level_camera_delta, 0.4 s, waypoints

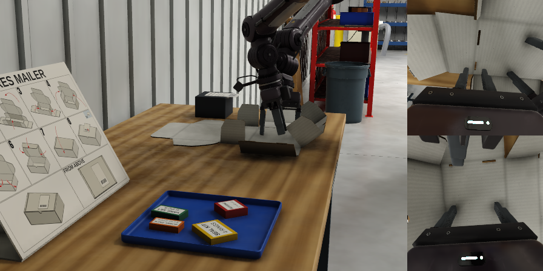R 226 382 1639, -10 92 -37, -97 0 25, 90. L 218 346 1525, 27 96 -7, 25 0 97, 30. Base. Camera 400, 0 23 97, 100 0 0

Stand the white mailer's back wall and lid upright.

R501510500501500500500 L463488509502500508500 B500500500
